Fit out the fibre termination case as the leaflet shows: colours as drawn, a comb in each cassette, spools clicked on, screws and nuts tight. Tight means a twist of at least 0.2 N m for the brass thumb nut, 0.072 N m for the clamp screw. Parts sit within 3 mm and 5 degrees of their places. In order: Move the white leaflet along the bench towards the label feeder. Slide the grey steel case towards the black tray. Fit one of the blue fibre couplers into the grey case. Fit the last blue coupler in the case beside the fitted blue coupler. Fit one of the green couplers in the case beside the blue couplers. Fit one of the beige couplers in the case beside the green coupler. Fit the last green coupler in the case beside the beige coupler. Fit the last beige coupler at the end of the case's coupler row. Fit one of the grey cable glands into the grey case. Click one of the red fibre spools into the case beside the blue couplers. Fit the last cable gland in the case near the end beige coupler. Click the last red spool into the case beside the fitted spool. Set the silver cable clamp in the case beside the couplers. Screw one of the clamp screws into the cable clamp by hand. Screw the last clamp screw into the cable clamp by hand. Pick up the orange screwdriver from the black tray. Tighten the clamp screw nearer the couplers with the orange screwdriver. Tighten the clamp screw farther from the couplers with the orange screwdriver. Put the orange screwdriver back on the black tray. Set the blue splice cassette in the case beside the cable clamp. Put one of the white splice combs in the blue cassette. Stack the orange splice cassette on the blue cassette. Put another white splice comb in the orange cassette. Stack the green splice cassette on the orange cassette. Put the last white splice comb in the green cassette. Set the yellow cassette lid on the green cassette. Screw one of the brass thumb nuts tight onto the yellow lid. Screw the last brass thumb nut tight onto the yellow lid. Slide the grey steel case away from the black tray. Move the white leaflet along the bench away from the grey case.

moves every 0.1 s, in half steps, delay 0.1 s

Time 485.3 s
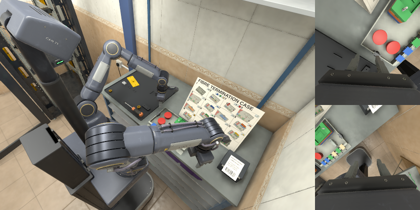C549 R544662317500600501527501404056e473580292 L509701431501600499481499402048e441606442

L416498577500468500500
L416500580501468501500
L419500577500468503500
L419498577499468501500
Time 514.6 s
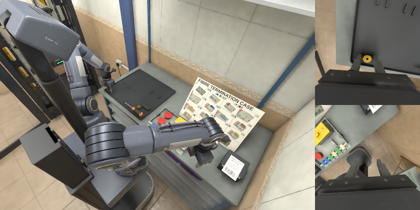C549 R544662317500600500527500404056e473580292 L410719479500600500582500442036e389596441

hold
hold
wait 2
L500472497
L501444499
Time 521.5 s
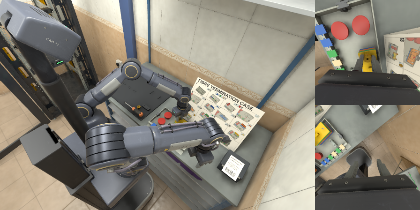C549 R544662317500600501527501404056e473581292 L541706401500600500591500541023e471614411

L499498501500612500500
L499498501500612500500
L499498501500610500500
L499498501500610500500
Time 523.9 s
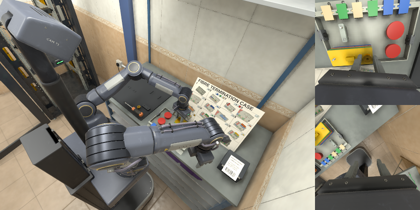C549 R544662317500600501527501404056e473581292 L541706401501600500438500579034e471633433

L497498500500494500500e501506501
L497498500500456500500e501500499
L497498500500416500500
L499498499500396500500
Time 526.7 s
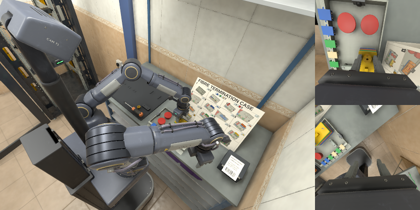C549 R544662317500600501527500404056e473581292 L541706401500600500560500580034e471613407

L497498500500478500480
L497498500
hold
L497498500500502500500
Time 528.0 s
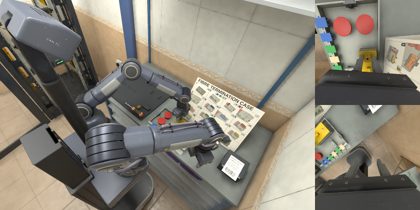C549 R544662317500600501527501404056e473581292 L541706401501600500585499553025e471613410

L499500501500606500500
L499500501500608500500
L499500501500606500500
L499500501500608500500e501520530
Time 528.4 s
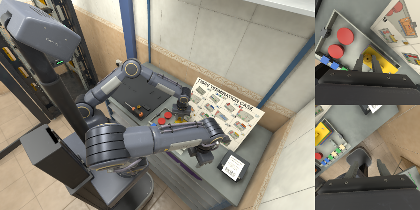C549 R544662317500600501527501404056e473581292 L541706401501600500597499476025e470616415

L499500501500606500500
L499500501500610500500
L500500503500608500500
L500500503500606500500
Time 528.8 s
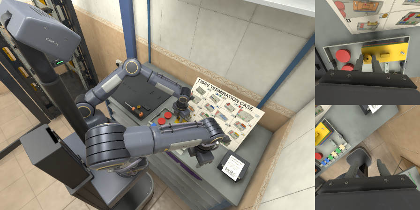C549 R544662317500600501527501404056e473581292 L540706401501600500550500414025e470619421

L500500503500608500500
L499500501500608500500e501522521
L500500500500606500500
L500500500500608500500
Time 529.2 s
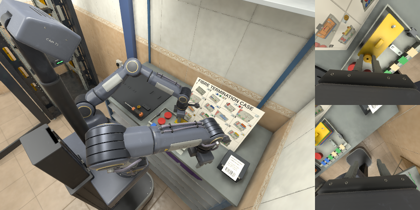C549 R544662317500600501527501404056e473581292 L540706401500600500473500404025e470623425

L500500500500608500500
L500500500500606500500e501522518
L500500500500608500500
L500500500500608500500
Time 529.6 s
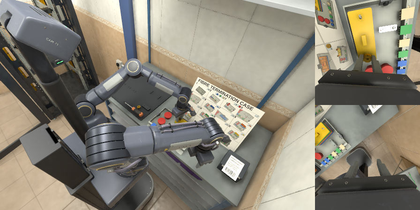C549 R544662317500600501527501404056e473581292 L541706401500600500412500453025e470627429

L500500500500608500500
L500500500500608500500
L499500499500606500500e501524513
L497500500499606501500
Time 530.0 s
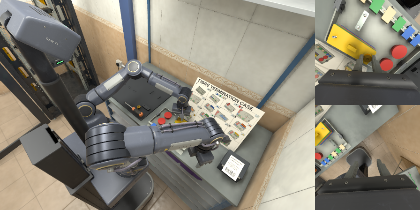C549 R544662317500600501527501404056e473580292 L541706401501600500405501532025e471630431

L497500500499600501510
L497500500500564500500
L497500500500518500500
L497500500500460500500
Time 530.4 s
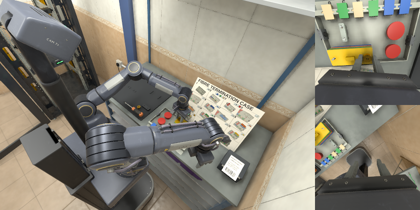C549 R544662317500600501527501404056e473581292 L541706401501600500438500578035e471634433

L497498500500414500500e500490494
L496498499500396500500
L497498500500394500500
L499498499500392500500
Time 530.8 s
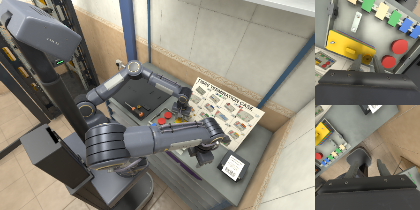C549 R544662317500600501527501404056e473580292 L541707401500600500408500538035e471632432

L497498497500392500500e500486489
L497498500501392499500
L496498501501392499500
L496498499500392500500
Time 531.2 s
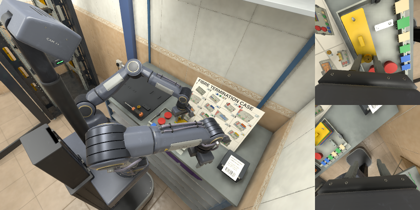C549 R544662317500600501527500404056e473581292 L541706401501600500413501451035e470628429

L496498499500390500500e502488487
L499498499500394500500
L499500501500394500500
L497498500500390500500
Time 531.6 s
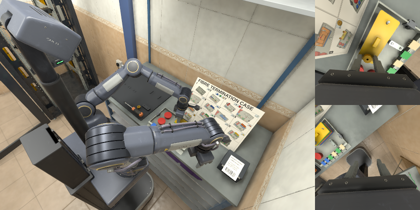C549 R544662317500600501527500404056e473580292 L541707401500600500475500403035e470624426

L497498500500392500500
L497498500501392499500
L497498500501392499500e500486483
L499498499499392499500
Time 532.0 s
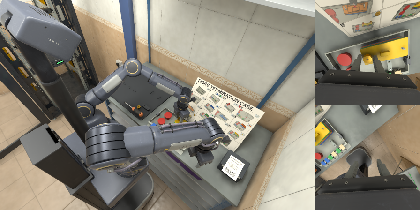C549 R544662317500600501527500404056e473580292 L541707401500600501554500416035e471620421

L497498500499392499500
L497498500500392500500
L497498500500390500500
L497498500500394500500e500490477
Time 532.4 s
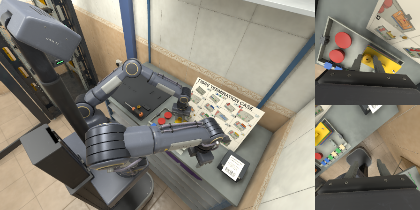C549 R544662317500600501527501404056e473580292 L541707401500600500598500481035e471617417

L497498500501392499500
L497498500501394499500
L497498500500392500500
L499498501500392500500e503494477
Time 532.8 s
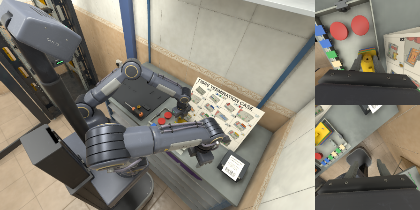C549 R544662317500600501527501404056e473581292 L541707401501600500582499557035e471614411

L499498501500398500500
L497498500500436500500
L497498500500480500480
hold
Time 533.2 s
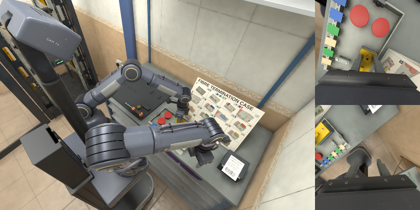C549 R544662317500600501527501404056e473581292 L541706401500600500537500593035e471612406

hold
hold
hold
hold
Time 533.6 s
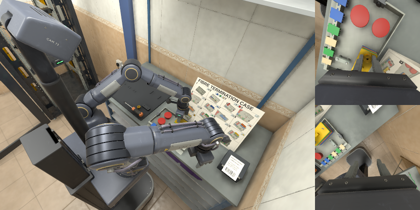C549 R544662317500600501527501404056e473581292 L541706401500600500537500593025e471612406

hold
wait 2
L499498501501546499500
L499498501501590499500
L499498501501608499500
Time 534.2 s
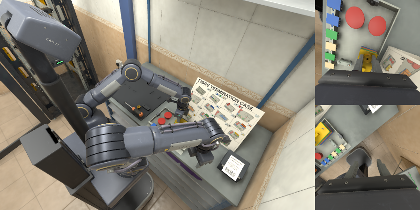C549 R544662317500600501527501404056e473581292 L541706401500600500557500582024e471613407

L499498501500608500500
L499500501499608499500e498514533
L499500501499606499500
L499500501500606500500
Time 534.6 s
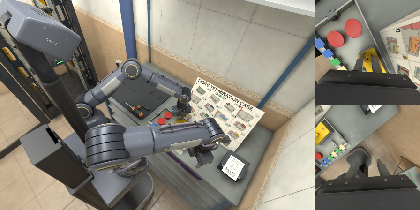C549 R544662317500600501527501404056e473581292 L541707401500600500599500516024e471615413

L499500501500608500500
L499500501500608500500e501520530
L500500503500610500500
L500500503500606500500
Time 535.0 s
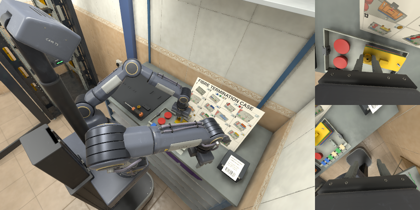C549 R544662317500600501527501404056e473581292 L541707401500600500580500440024e471618419

L500500503500608500500
L500500503500608500500
L500500503499608499500e500520523
L501500501499608499500
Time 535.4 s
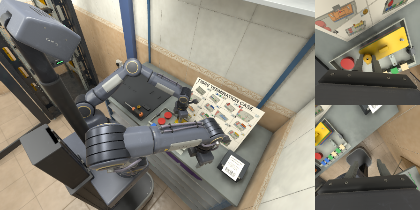C549 R544662317500600501527501404056e473581292 L540707401500600500512500401024e471621423

L500500500500608497500
L499500501501608499500e500520520
L497500503500606500500
L497500503500606500500
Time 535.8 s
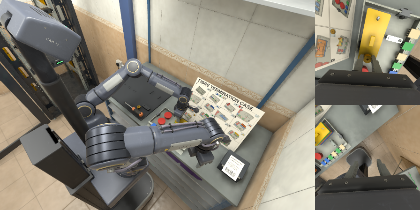C549 R544662317500600501527501404056e473581292 L541707401500600500436500423023e471625427

L497500503500606500500
L497500503500606500500
L499500501500606500500e503524514
L500500503500608500500
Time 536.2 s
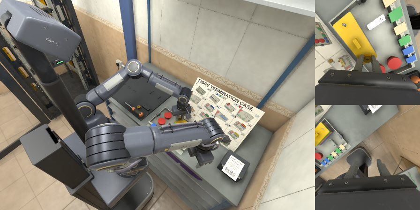C549 R544662317500600501527501404056e473581292 L541707401500600500400500492023e471629430

L500500503500606500500
L500500503500606500500
L500500503500600500511
L500500503500564500500
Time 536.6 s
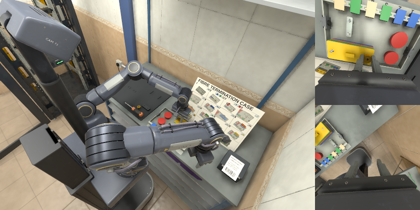C549 R544662317500600501527501404056e473580292 L541707401500600500425500566023e471633432

L500500503500516500500e500510506
L500500503500460500500
L497498497500416500500
L497496497501396499500
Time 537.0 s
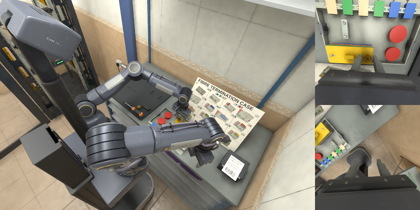C549 R544662317500600501527500404056e473580292 L541707401500600500423500563034e471634433

L496498499501392499500e497486491
L496498499500392500500
L496498499500394500500
L497498500500394500500
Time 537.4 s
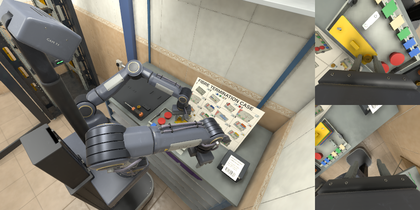C549 R544662317500600501527501404056e473581292 L541707401500600500401500488034e471630431

L497498500500392500500
L497498500500394500500e499486490
L497498500501390499500
L497498500501390499500
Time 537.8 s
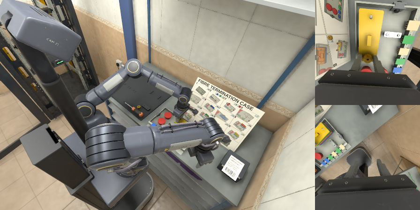C549 R544662317500600501527501404056e473581292 L541707401500600500439500421034e471626428

L499496499500390500500
L497498500500392500500e500488486
L497498500500394500500
L497498500499392499500
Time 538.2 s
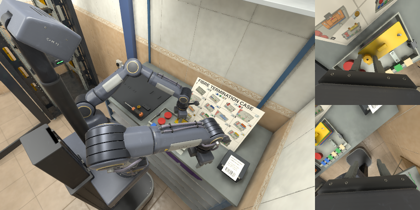C549 R544662317500600501527501404056e473581292 L541707401500600500516500401034e471622424

L499498499500392497500
L497498500500390500500
L497498500500392500500e502488479
L499498501500394500500
